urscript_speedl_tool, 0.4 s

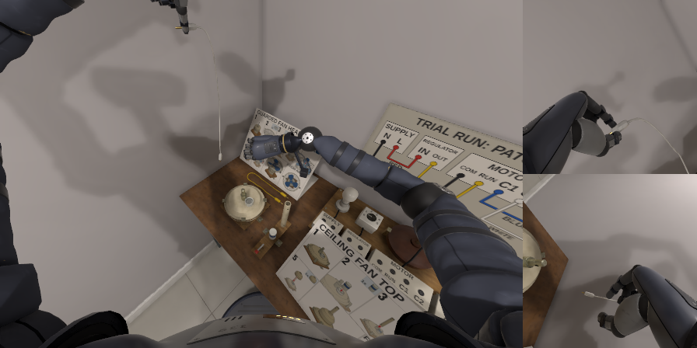R -36 443 472, -47 62 63, -86 -16 -49, 14, tips 15 26 124, 15 67 125, 6 44 74, -10 40 66, -22 39 59. L -184 84 529, -17 92 36, 33 40 -86, 0, tips 19 -36 124, 18 -58 127, 7 -45 63, -10 -43 55, -22 -42 51. Base. Head 0 50. Camera 734, 0 77 64, 100 0 0

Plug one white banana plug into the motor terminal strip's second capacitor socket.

speedl(in_tool([-0.012, 0.028, 0.054, -0.20, 0.00, -0.57]), a=5) # right
rq_move(218) # right
set_thumb([0.000, 0.000, 0.000]) # right
set_index([0.000, 0.000, 0.000]) # right
set_middle([0.000, 0.000, 0.000]) # right
set_ring([0.000, 0.000, 0.000]) # right
set_little([0.000, 0.000, 0.000]) # right
speedl(in_tool([0.000, 0.000, 0.000, 0.00, 0.00, 0.00]), a=5) # left
rq_move(255) # left
set_thumb([-0.003, 0.001, 0.001]) # left
set_index([0.000, 0.000, 0.000]) # left
set_middle([0.000, 0.000, 0.000]) # left
set_ring([0.000, 0.000, 0.000]) # left
set_little([0.000, 0.000, 0.000]) # left
set_base([0.000, 0.000, 0.000])
set_head([0.00, 0.00])
